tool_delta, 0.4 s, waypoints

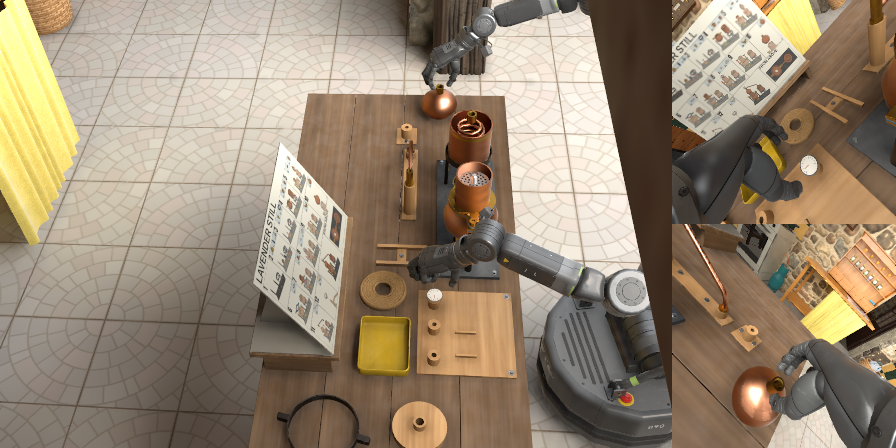R 228 1526 1881, -9 100 -2, -98 -9 -17, 37, tips 15 21 124, 23 73 125, 7 73 125, -10 41 66, -21 39 59. L 151 1511 1146, -2 100 0, 94 2 -34, 66, tips 15 -6 124, 24 -87 125, 6 -87 125, -10 -40 66, -21 -39 59. Base. Camera 1636, -4 75 66, 100 5 0

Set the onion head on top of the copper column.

R499498516500500500487t500506500i500493500m500492500r500500500l500500500 L500500500500500500499t500500500i500501500m500500500r500500500l499500500 B500500500
